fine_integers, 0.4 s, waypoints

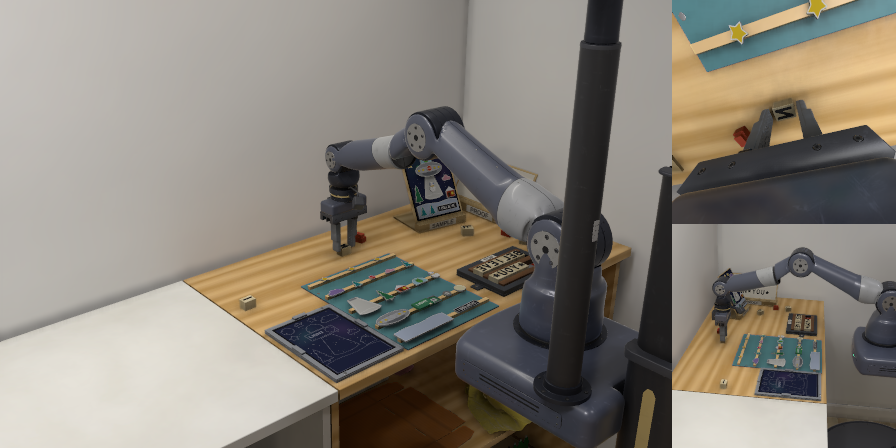R 720 -34 28, 0 1 -100, -4 100 1, 37. Base. Camera -676 1090 844, 72 -57 -39, -62 -78 -1
71956,-3386,2821,557,-31398,-82,3696,0,0,0

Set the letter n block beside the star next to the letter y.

71965,-3236,2807,551,-31402,-82,3696,2,18,3
